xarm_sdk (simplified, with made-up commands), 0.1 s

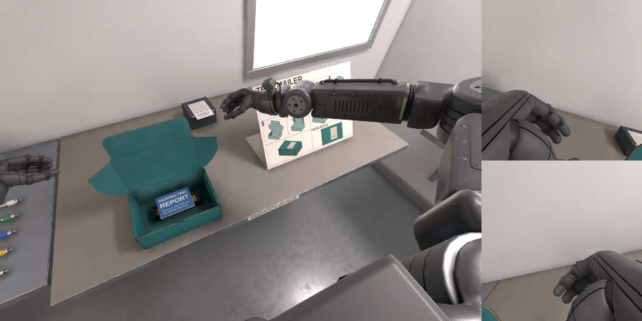R 593 -198 290, 16 85 -50, 98 -19 0, 30, tips 13 18 105, 17 59 106, 3 60 105, -10 60 102, -23 61 92. L 565 218 289, 36 -79 -50, -92 -40 -3, 25, tips 13 -21 104, 18 -58 106, 3 -59 105, -11 -59 102, -23 -61 92. Base. Camera 127 -32 657, 60 -27 -76, -41 -91 0
right.set_servo_cartesian([592.7, -197.5, 289.7, -179.4, -59.9, 78.4])
right.set_gripper_position(312)
right.move_thumb(12.8, 17.5, 104.6)
right.move_index(17.4, 59.5, 105.6)
right.move_middle(3.3, 60.1, 105.3)
right.move_ring(-10.4, 59.7, 102.1)
right.move_little(-23.2, 61.4, 91.7)
left.set_servo_cartesian([565.1, 217.5, 288.8, -176.4, -60.2, -69.6])
left.set_gripper_position(266)
left.move_thumb(12.7, -20.9, 104.2)
left.move_index(17.6, -58.4, 105.5)
left.move_middle(3.2, -59.1, 105.2)
left.move_ring(-10.6, -59.3, 102.4)
left.move_little(-22.7, -61.1, 91.9)
base.move(0.0, 0.0, 0.0)

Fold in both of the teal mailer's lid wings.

right.set_servo_cartesian([592.5, -198.5, 290.1, -180.3, -60.1, 78.9])
right.set_gripper_position(272)
right.move_thumb(12.8, 20.7, 104.1)
right.move_index(17.4, 57.2, 105.1)
right.move_middle(3.3, 59.2, 104.9)
right.move_ring(-10.4, 60.3, 102.1)
right.move_little(-23.2, 61.6, 91.7)
left.set_servo_cartesian([563.9, 217.6, 289.7, -176.2, -60.4, -69.6])
left.set_gripper_position(276)
left.move_thumb(12.8, -19.9, 104.2)
left.move_index(17.3, -57.9, 105.1)
left.move_middle(3.2, -58.6, 105.3)
left.move_ring(-10.6, -59.2, 102.5)
left.move_little(-22.7, -60.9, 91.9)
base.move(0.0, 0.1, 0.0)
